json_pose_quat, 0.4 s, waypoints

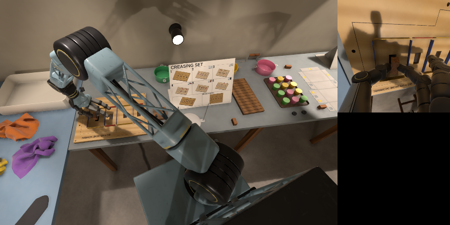R 711 364 62, -16 -19 -97, -32 -92 23, 12, tips 0 -18 175, 30 95 177, 0 17 177, -30 94 176. Base. Head -25 56. Camera 5 174 922, 50 -24 -83, -42 -91 0
{"arm": {"position": [0.711, 0.364, 0.062], "rotation": [0.106, 0.978, -0.170, -0.064], "gripper": 0.012, "thumb": [0.000, -0.018, 0.175], "index": [0.030, 0.095, 0.177], "middle": [0.000, 0.017, 0.177], "ring": [-0.030, 0.094, 0.176]}, "base": [0.000, 0.000, 0.000], "head": [-0.437, 0.983]}

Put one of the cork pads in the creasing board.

{"arm": {"position": [0.711, 0.365, 0.050], "rotation": [0.107, 0.977, -0.170, -0.065], "gripper": 0.000, "thumb": [0.000, 0.003, 0.165], "middle": [0.000, -0.015, 0.159], "ring": [-0.030, 0.095, 0.176]}}
